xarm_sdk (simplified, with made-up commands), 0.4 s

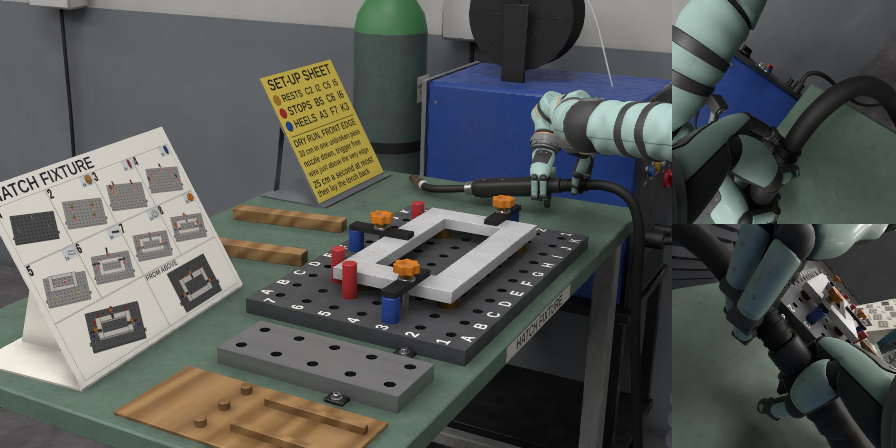R 563 -234 -2, -5 0 -100, -9 100 0, 0, tips 15 14 106, 16 27 81, 4 27 79. L 492 -240 42, 11 1 -99, -8 100 0, 8, tips 11 -29 103, 18 -48 105, 4 -52 105. Base. Camera -225 1660 623, 54 -78 -32, -82 -57 0
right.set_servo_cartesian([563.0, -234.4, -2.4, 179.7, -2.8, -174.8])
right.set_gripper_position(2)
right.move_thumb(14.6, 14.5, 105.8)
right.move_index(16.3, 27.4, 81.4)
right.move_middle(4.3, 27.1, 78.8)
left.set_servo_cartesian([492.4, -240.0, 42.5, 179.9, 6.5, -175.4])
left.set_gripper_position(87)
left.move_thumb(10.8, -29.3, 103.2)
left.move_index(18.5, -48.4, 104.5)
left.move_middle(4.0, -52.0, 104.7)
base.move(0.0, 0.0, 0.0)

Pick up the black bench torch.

right.set_servo_cartesian([562.9, -233.5, 0.1, 180.2, -2.5, -175.0])
right.set_gripper_position(0)
right.move_thumb(15.3, 25.6, 105.3)
right.move_index(15.3, 17.8, 69.3)
right.move_middle(4.4, 20.1, 64.1)
left.set_servo_cartesian([492.4, -240.5, 41.5, 179.8, 6.6, -175.5])
left.set_gripper_position(27)
left.move_thumb(11.0, -29.7, 103.2)
base.move(0.0, -0.1, 0.0)
